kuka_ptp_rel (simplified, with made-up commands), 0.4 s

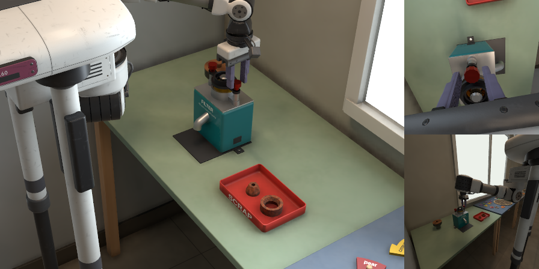R joints -69 106 92 112 76 82 -136, 689 99 225, 0 0 -100, -100 -8 0, 36. Torso joints 672. Base. Camera -245 -1120 1212, 44 66 -61, 83 -55 2

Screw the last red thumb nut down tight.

PTP_REL {A1 -0.01, A2 0.86, A3 0.57, A4 0.09, A5 -0.58, A6 -0.84, A7 -9.61}
GRIP(0.4)
